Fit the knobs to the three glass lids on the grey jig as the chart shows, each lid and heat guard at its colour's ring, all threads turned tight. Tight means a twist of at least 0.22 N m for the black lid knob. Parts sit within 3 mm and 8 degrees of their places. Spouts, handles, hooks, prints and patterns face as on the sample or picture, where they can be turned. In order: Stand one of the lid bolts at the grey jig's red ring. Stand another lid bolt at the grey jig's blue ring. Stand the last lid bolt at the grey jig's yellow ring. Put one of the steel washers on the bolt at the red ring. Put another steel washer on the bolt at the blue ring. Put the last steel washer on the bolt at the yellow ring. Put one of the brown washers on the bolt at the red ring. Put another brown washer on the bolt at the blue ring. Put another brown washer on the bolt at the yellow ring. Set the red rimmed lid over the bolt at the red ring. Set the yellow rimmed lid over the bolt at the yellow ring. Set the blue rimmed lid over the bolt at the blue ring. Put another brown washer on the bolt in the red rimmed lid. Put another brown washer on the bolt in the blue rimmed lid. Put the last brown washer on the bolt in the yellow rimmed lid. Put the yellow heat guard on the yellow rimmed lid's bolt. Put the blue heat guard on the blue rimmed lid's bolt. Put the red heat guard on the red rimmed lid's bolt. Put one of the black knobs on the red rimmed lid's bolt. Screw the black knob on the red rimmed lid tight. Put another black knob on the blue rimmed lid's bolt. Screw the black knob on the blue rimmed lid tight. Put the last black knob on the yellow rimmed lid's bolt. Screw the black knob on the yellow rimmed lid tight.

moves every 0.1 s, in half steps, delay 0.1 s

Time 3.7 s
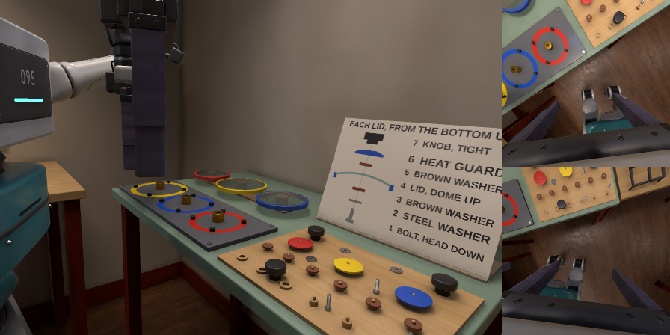C511 R475515336500600500526500403128e467461263 L444529408500600500526500403128e426473480

hold
B500500502
B500500508
B500500516
B500500524
R500500502 B500500532
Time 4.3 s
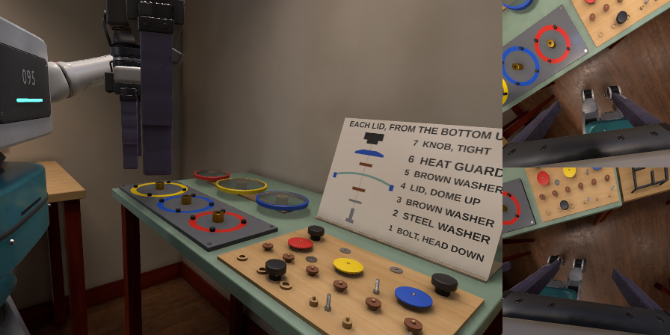C511 R475515339500600500529500404128e469461265 L442529409500600500529500404128e423473481

B500500539
B500500546
B500500553
L498500502 B500500559
B500500564
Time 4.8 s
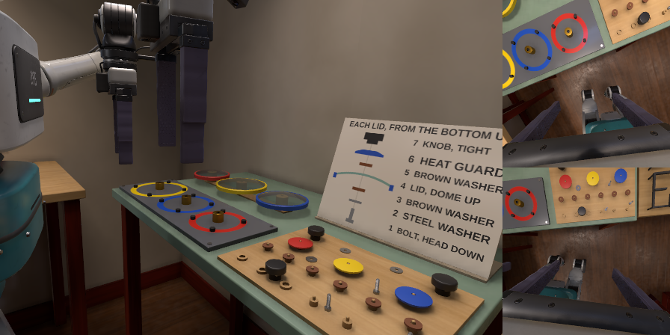C511 R477515356500600500545500411128e483461280 L433529419500600500545500411128e403473485

R500500502 B500500568
B500500573
B500500576
B500500579
B500500581
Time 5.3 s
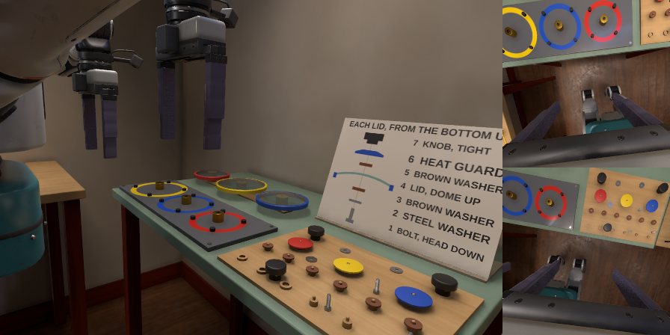C511 R475515381500600500568500426128e501461309 L415529430500600500568500426128e369473486

B500500582
B500500582
B500500581
B500500580
B500500578
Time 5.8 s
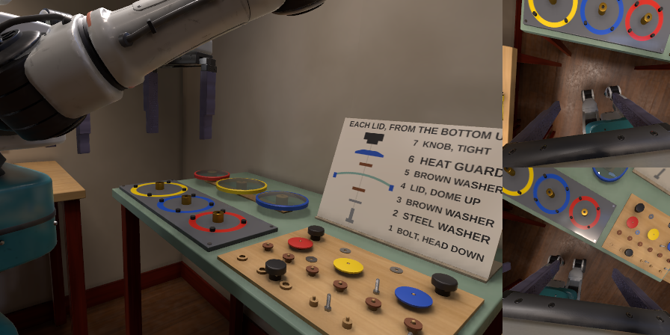C511 R464515408500600500587500451128e511461348 L391529436500600500587500451128e331473475

B500500576
B500500572
B500500568
B500500563
B500500557
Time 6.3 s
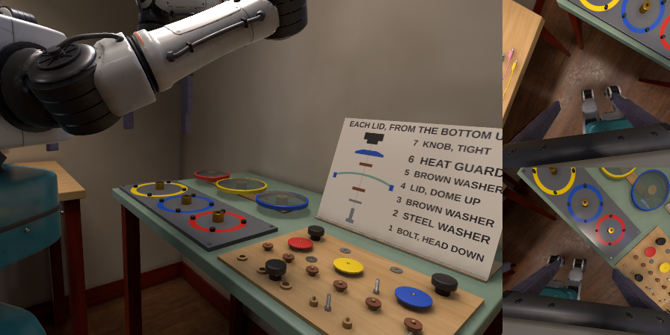C511 R446515430500600500598500479128e508461390 L368529434500600500598500479128e296473451

B500500551
B500500544
B500500537
R502500498 L502500500 B500500530
B500500523
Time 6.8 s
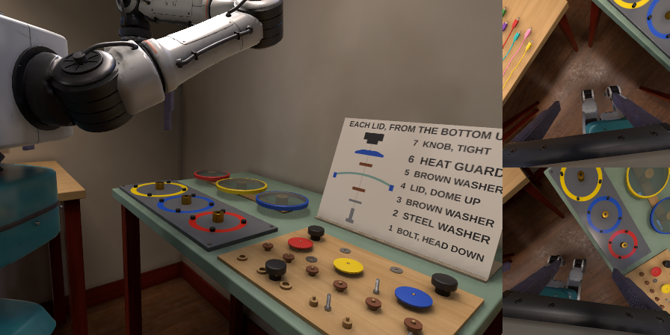C511 R435515438500600500600500494128e502461406 L357529431500600500600500494128e284473438

B500500514
B500500506
B505500501
B515500500
B527500500
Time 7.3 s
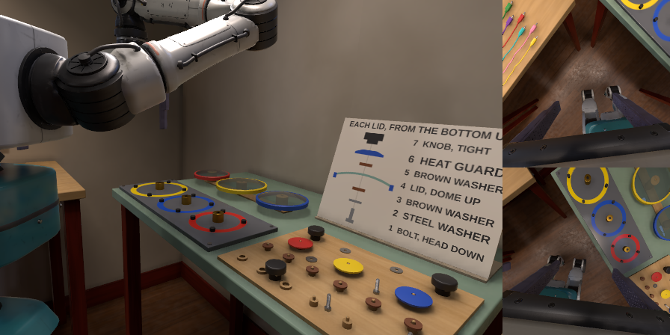C511 R432515441500600500600500498128e500461412 L355529431500600500600500498128e281473434

B539500500
B548500499
B556500499
B561500499
B563500500
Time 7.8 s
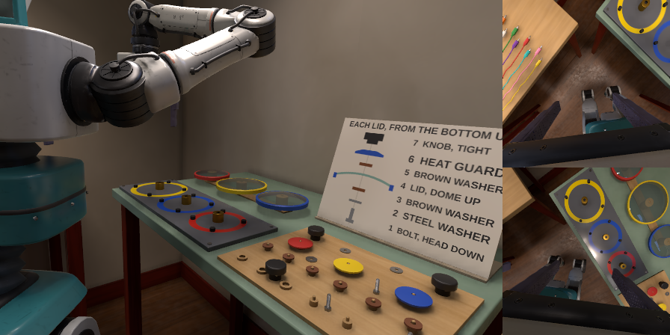C511 R433515469500600500600500497128e501461441 L356529460500600500600500497128e282473463

B563500500
B560500499
B556500499
B549500500
B539500500
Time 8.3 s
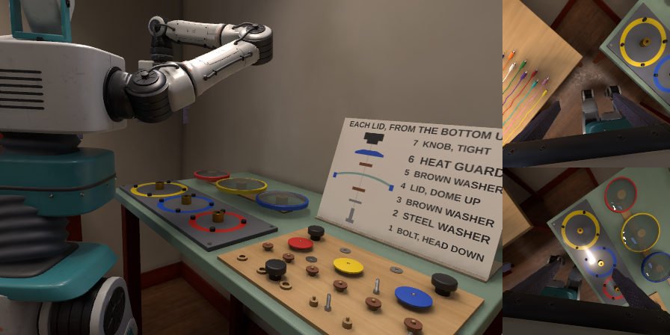C511 R434515499500600500600500497128e502461468 L357529490500600500600500497128e283473490

B528500500
B517500500
B506500498
B501500492
B501500482
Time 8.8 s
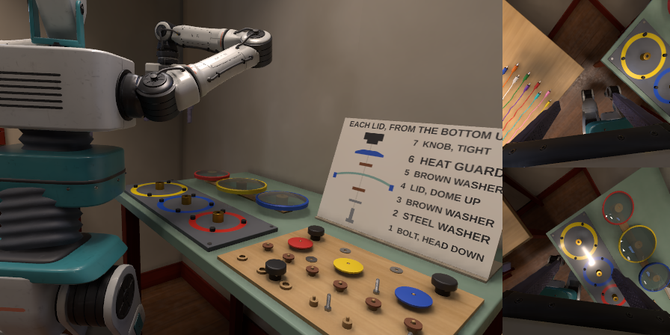C511 R434515510500600500600500497128e502461481 L357530501500600500600500497128e283473504

B503500471
R504500502 L502500504 B504500460
L502500502 B506500450
B507499442
L502500500 B507499435
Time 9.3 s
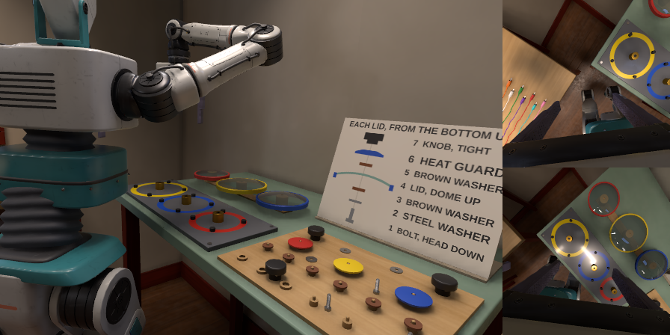C511 R446515504500600500598500482128e508461468 L368529506500600500598500482128e293473518

B507500430
R500500498 B508500426
B508499423
B508499422
B508500424
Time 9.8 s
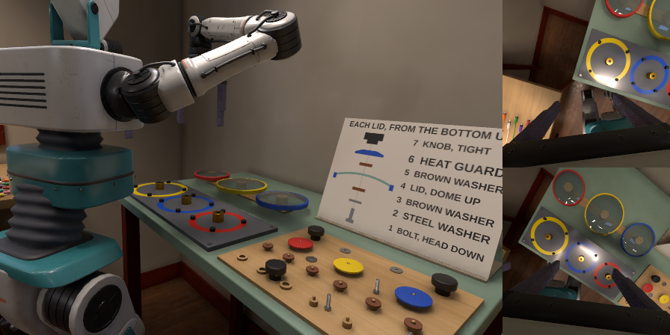C511 R465515488500600500590500456128e515461437 L391529512500600500590500456128e321473544

B508500427
B507500431
B507499437
B506499445
B505500454
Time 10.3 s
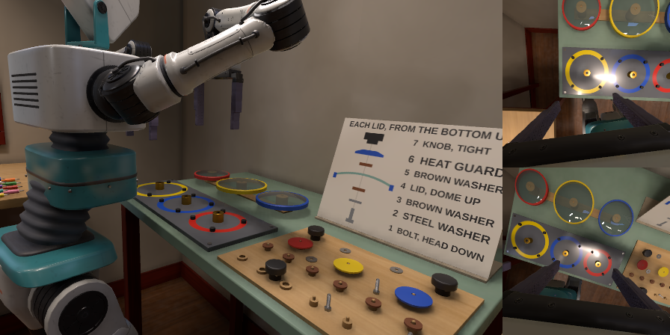C511 R478515470500600500575500434128e513461407 L413529512500600500575500434128e355473561

B504500464
R498500502 B503500474
B501500485
R500500502 L498500500
hold
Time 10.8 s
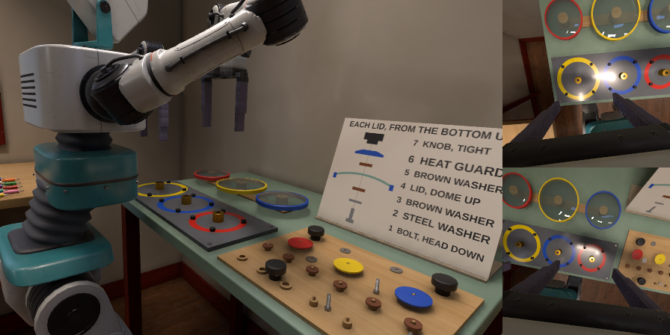C511 R482515461500600500568500426128e509461393 L422529510500600500568501426128e372473566

hold
hold
hold
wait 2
L500500498498500500500
L499504492494498502500
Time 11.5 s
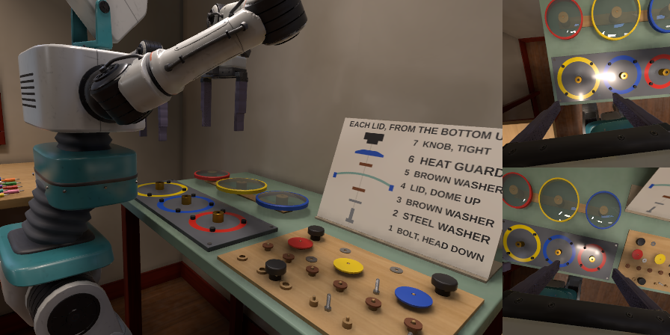C511 R482515462500600500568500427128e509461393 L421529510500600500568500427128e372473566

L497508482488496501500
L496510470482494503500
L495512458476492504500
L498512448467488505500
L497508438459486507500e485532509
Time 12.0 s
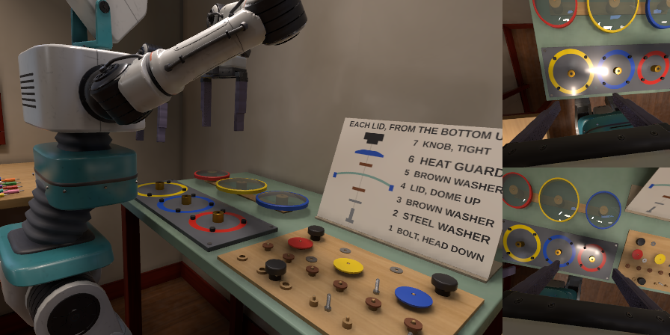C511 R482515462500600500568500427128e509461393 L420532502498599484572490431128e371479568

L499502432453482508500e481534509
L502494426449476512500
L508484422443470514500
L518472423439466515500
L527460432436460517500e465550505
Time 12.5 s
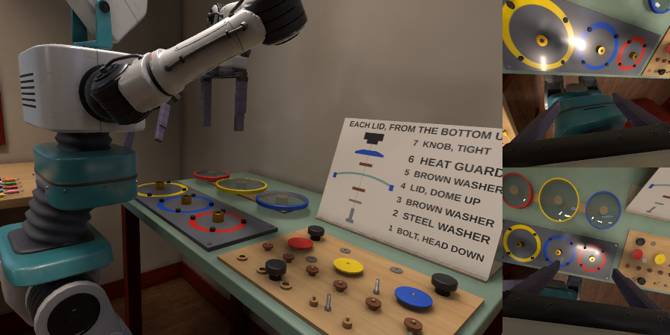C511 R482515462500600500568500427128e509461393 L421530482497579439587471459128e365491570

L540450445432456521500e460550503
L555442460432452523500e458552503
L568434481434448521500e456542499
L578424502437448515500e456532497
L587420521443448510500e464514497
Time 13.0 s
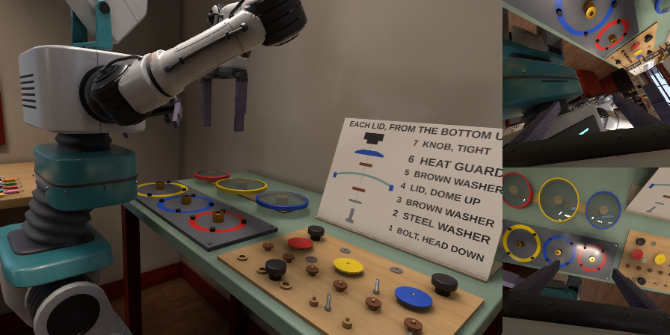C511 R482515462500600500568500427128e509461393 L436514471523531408597482518128e354502570

L591422541449446506500e466504497
L594428561455442507500e466498497
L592442583461440507500e468492498
L588464603469436512500e472490496
L581490619472434520500e474486496
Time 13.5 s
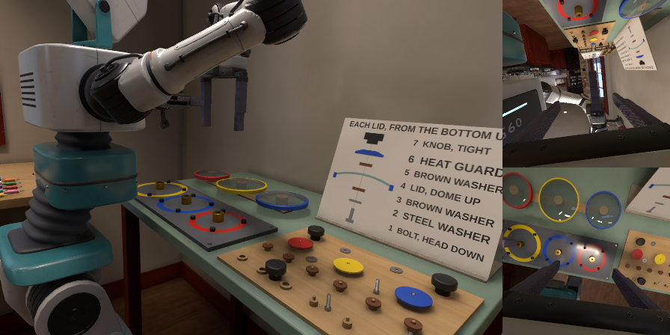C511 R482515462500600500568500427128e509461393 L461496488568497427573507568128e346501570

L566518626472436528500e476486496
L551550622465440541500e484488497
Re500498502 L534572605454444555500e496480500
L518590578443452564500
L504600554433454567500
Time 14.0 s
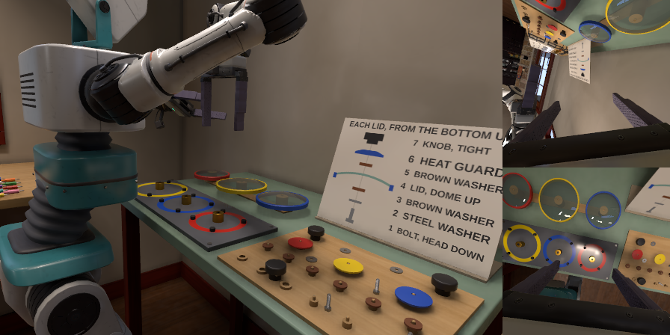C511 R482515462500600500568500427128e509461393 L475507518595514473515553584128e343495569

L490602549429450567500e522468504
L471598562431444563500e508466501
L449588590441436558500e488482497
L425576617452430552500e468504494
L402564625460432547500e449520490
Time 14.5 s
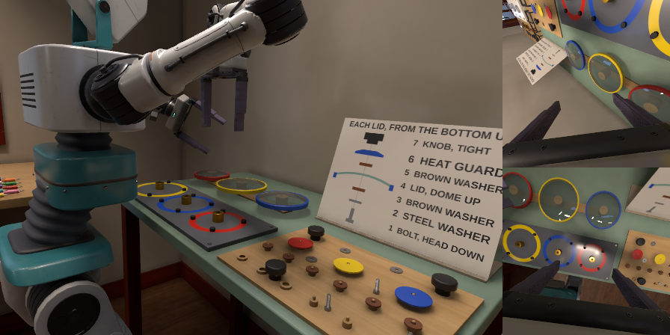C511 R482515462500600500568500427128e509461393 L469531535583555496449580533128e345490569

L383552617467438544500e437526485
L370544600471444542500e437522481
L364538578471452540500e439520479
L363530554471460538500e444512476
L367520534473466534500e448504476
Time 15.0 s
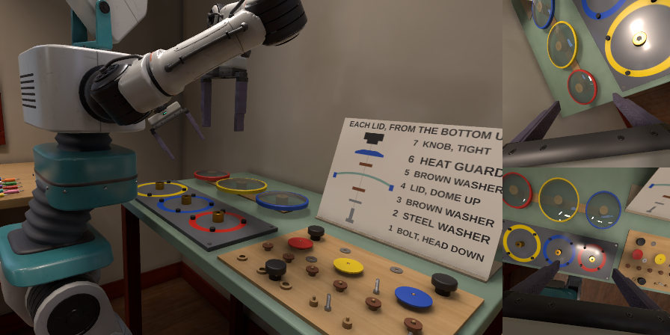C511 R482515462500600500568500427128e509461393 L437545563551585511420552471128e328496564

L376510518476470530500e454502476
L387504509476476528500e460500479
L398498500478480524500e466500479
L412492495480484521500
L425490490483488519500
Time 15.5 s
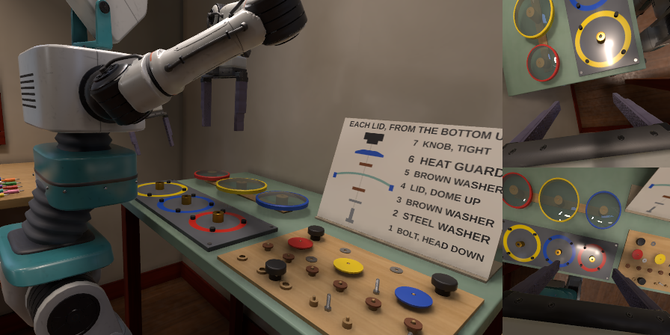C511 R482515462500600500568500427128e509461393 L405548568524597499422519440128e315496557

L438490491487492515500
L452492492489494511500
L468492494493494508500
L482494497496496506500
L492498499
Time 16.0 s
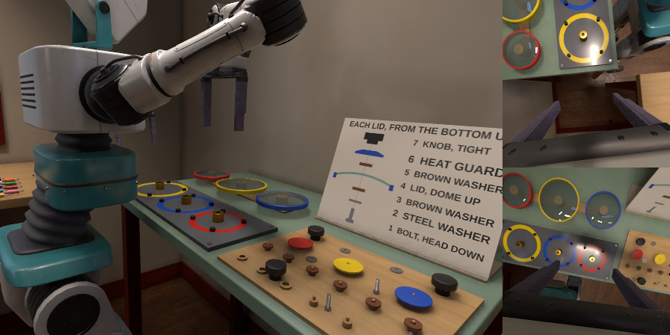C511 R482515462500600500568500427128e509461393 L389545565513598488427501432128e310496553

L498500500
hold
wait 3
R500502500500502502500
R498504502500506502500
R496506504502508504500
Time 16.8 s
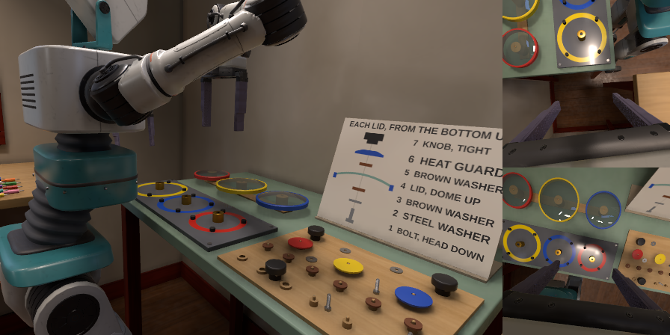C511 R482515462500600500567500426128e509461393 L388545565512598487427500432128e310496553

R494510506502512506500e508514503
R494512506502516506500e510520505
R494514506499518508500e510520503
R491516507501520510500e510522503
R489518509501524512500e512524501
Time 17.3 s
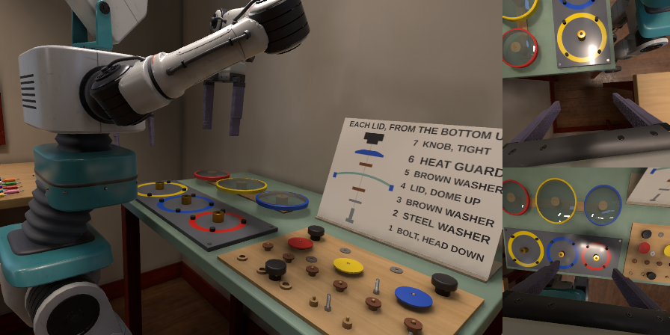C511 R480518463493600501556505417128e511466394 L388545565512598487427500432128e310496553

R489520509499528514500e512526501
R487522509499532514500e512532501
R487522509499536516500e512538497
R485524511497538518500e512538499
R485526511494542520500e510538499
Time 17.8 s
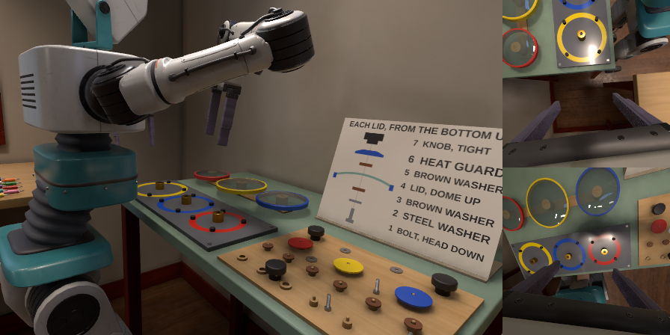C511 R476524466480598504528510404128e515475394 L388545565512598487427500432128e310496553

R483528511492546521500e510542495
R483526511490548521500e511546493
R483528509488550523500e509548493
R483530509486554525500e505546488
R483530509484556527500e503550486
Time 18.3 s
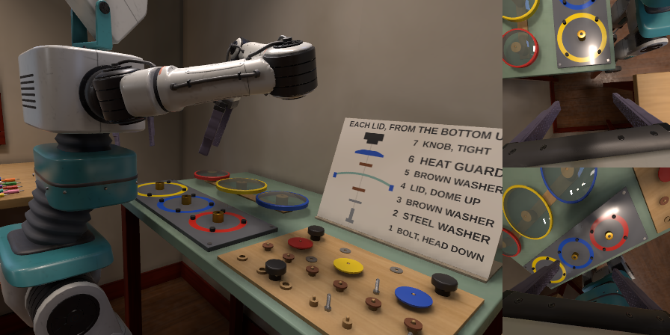C511 R472531468465593508486503401128e517485393 L388545565512598487427500432128e310496553

R479526510482558531500e501550482
R462504519493552542500e496550468
R443458534520534554500
R442412546544520558500
R460380551558520553500
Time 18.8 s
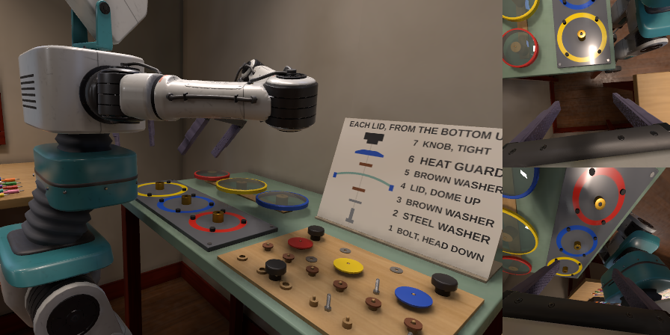C511 R461529475436571529446484418128e515499382 L388545565512598487427500432128e310496553

R486366551561526547500
R517360545559532543500
R547360540557540539500
R576368534554550532500
R600382526546558526500
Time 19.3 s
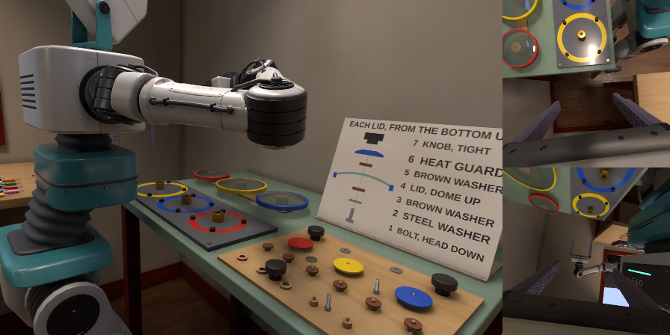C511 R465493487435515574425500434128e506501362 L388545565512598487427500432128e310496553

R621402515536564521500
R638424503527570516500
R649450490515572511500
R652478476503574508500
R649504461492574505500
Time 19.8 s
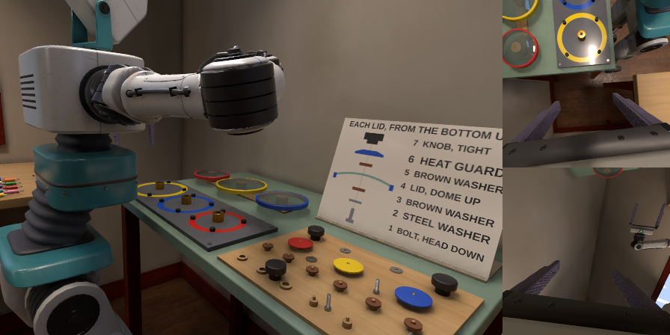C511 R496473489485487598401499484128e496495349 L388545565512598487427500432128e310496553

R639530447480572504500e448438466
R624554433468570504500e454442476
R619584411454574502500e449434480
R592600397446566504500e453428490
R569598387443558508500e460432501
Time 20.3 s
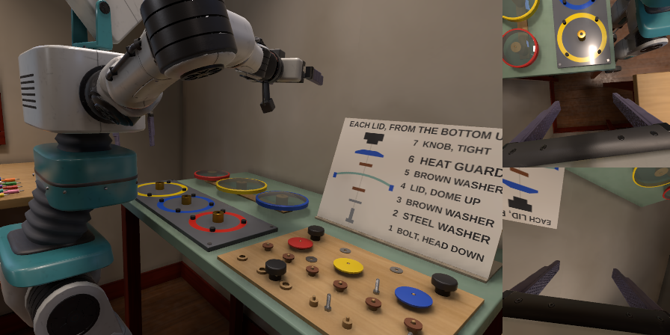C511 R535486470555514583416504555128e480475341 L388545565512599487427500432128e310496553

R570584373453560516500e476456502
R595558361486570531500e502506498
R615544357523580544500e526554496
R609552362540584549500e542576501
R584570378540584549500e553578512
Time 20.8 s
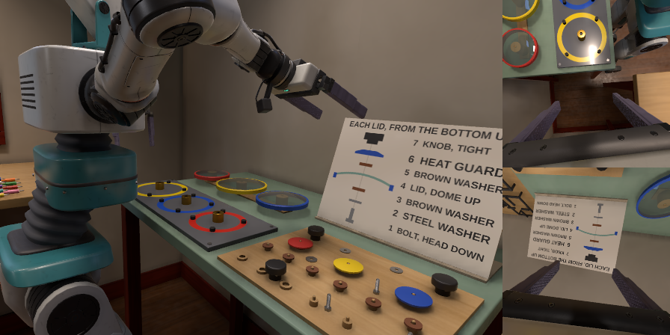C511 R560505434582546534464496593128e480479340 L388545565512598487427500432128e310496553

R559582392534582551500e558574523
R542588395534582551500e548558524
R531580386535582545500
R521568379533582539500
R513558379533580535500
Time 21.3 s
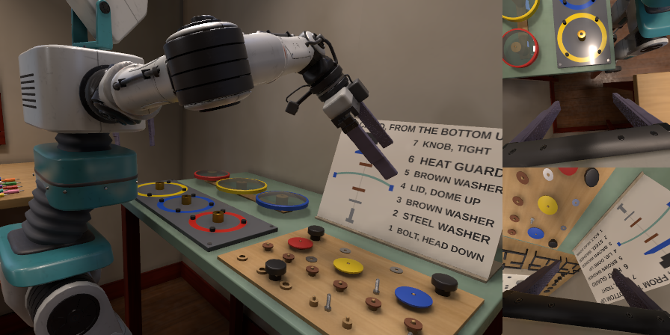C511 R572524406567574499538467587128e489489344 L388545565512598487427500432128e310496553

R505550386532576529500
R494544393528574524500
R485536403524572522500
R481532410523570520500
R480526416521566518500
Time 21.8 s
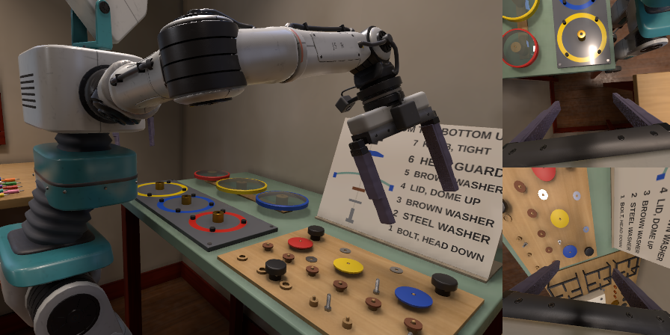C511 R572538375537592485591468527128e487488342 L388545565512598487427500432128e310496553

R478522424519562516500
R475518434517558513500
R475514440515554511500
R476510446515550511500
R478508452513546511500
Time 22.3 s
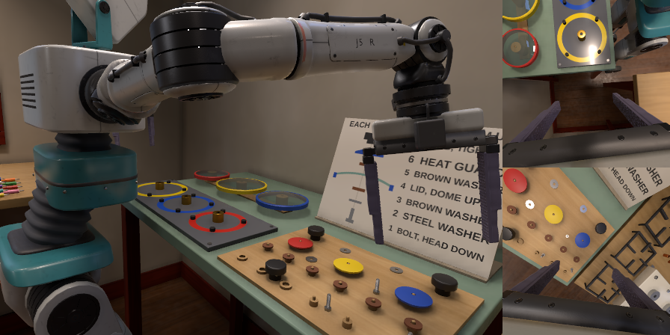C511 R566544355515598488592482466128e485487341 L388545565512598487427500432128e310496553

R481506460511542509500
R481504464510536507500
R482502469508532507500
R486500475506528504500
R490500479506524504500
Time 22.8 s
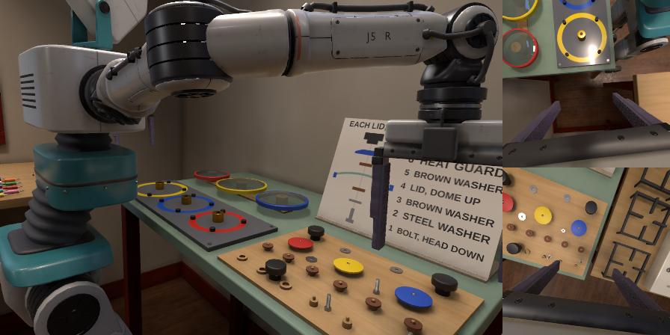C511 R560545344503600497572496431128e483486340 L388545565512598487427500432128e310496553

R489500481504518504500
R493500487504514502500
R495500492502510500500
hold
hold
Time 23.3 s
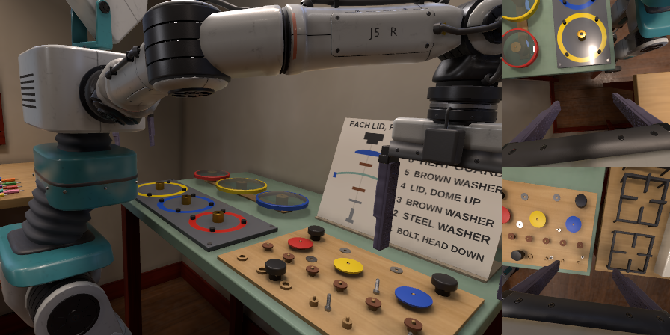C511 R558545340500600500561500421128e483486340 L388545565512598487427500432128e310496553

hold
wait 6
R500502500500500500460
R496514504500500502460
R491528509500500502460
R489546513
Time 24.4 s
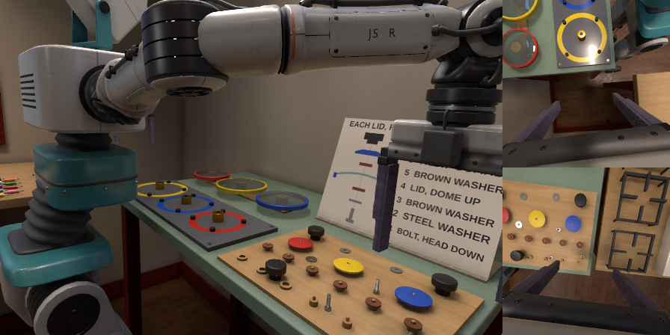C511 R557547340500600500561500421128e482486340 L388545565512598487427500432128e310496553

R489558513502498500460
R493556508502498500460
R498546502500500500460
R500530502500500500460
R500516500500500500477
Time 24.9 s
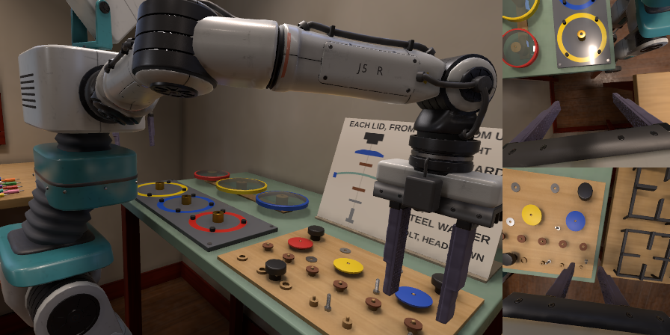C511 R555560343499600500562500421047e481486339 L388545565512598487427500432128e310496553

hold
hold
hold
R500520500
R500540500500498500500
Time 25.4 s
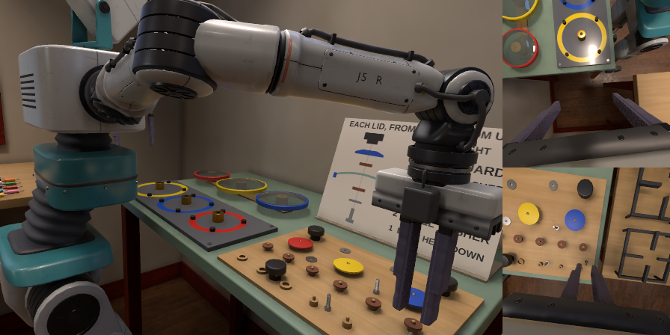C511 R555563342499600500562500421024e481486339 L388545565512598487427500432128e310496553

R500544500
R500536500500498500500
R500530500
R500524500
R500514500
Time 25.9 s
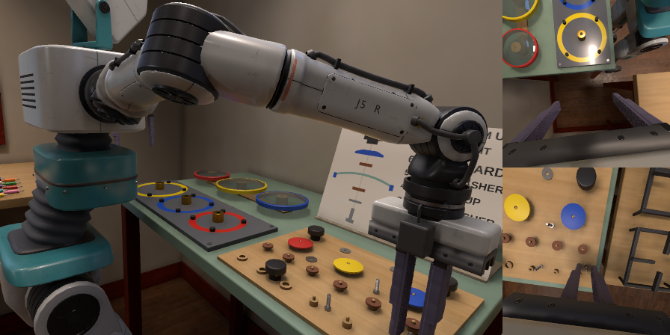C511 R555573343499600500563501422024e483487340 L388545565512598487427500432128e310496553

hold
hold
R500498500500500498483
R500500500
R500500500500500500500
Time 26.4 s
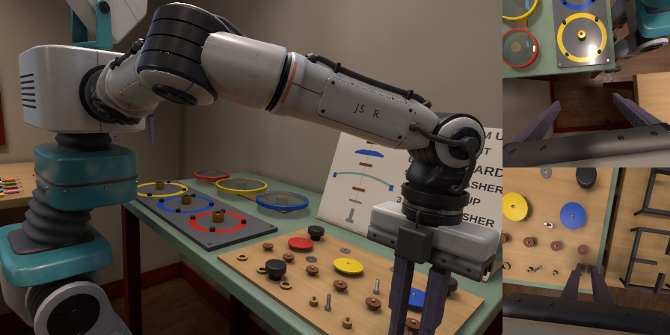C511 R555574343500600500563500422024e483487340 L388545565512598487427500432128e310496553

R500500500
R500500500500500500497
hold
hold
R500500500500500500508
hold
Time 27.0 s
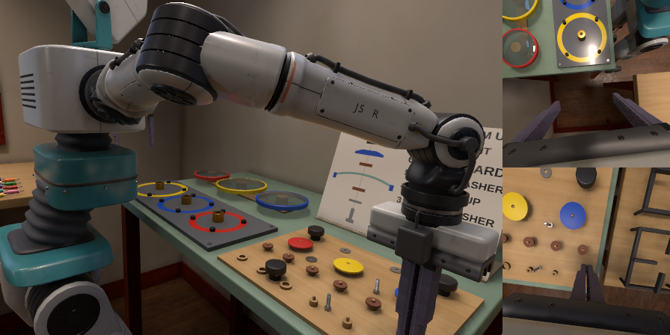C511 R555574343500600500563500422004e483487340 L388545565512598487427500432128e310496553

hold
hold
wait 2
R500486500
R500468500
R500438500
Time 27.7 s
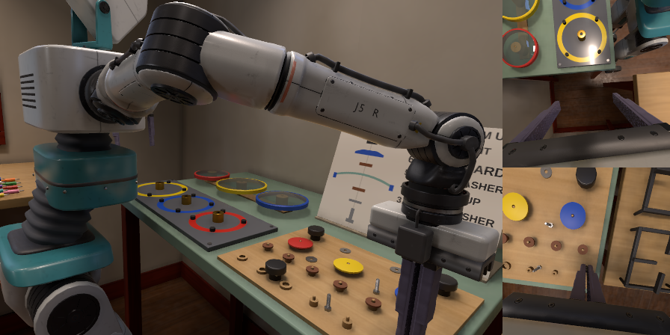C511 R555572342500600500563500422005e482487339 L388545565512599487427500432128e310496553

R496416506
R482416527
R466430552
R452458571
R443486586
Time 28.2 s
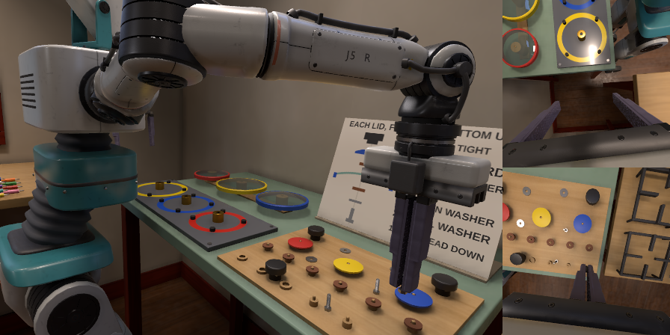C511 R552553348500600500563499422005e477483337 L388545565512599487427500432128e310496553

R439500592
R439502594
R439502594e490504495
R439504594e498506498
R439504594
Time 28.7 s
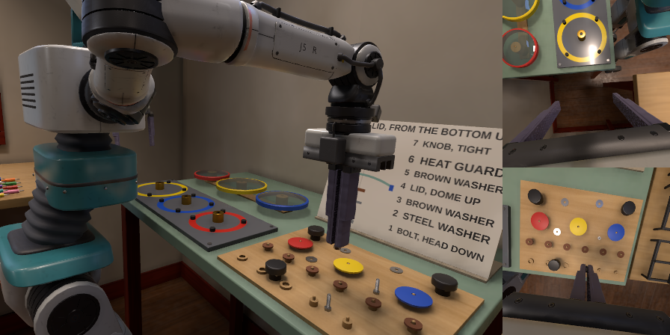C511 R535551372501600499563499422005e470479335 L388545565512599487427500432128e310496553

R438504596
R438502596
R439502594
R439502594
R441502594
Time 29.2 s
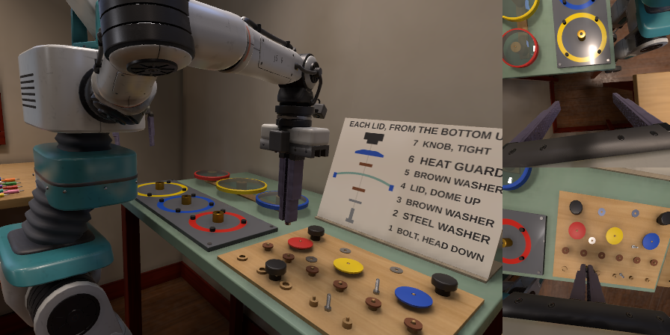C511 R517552400501600499563499422005e478482338 L388545565512599487427500432128e310496553

R439502594
R439502594
R439502592
R441502592
R441502592e588580611
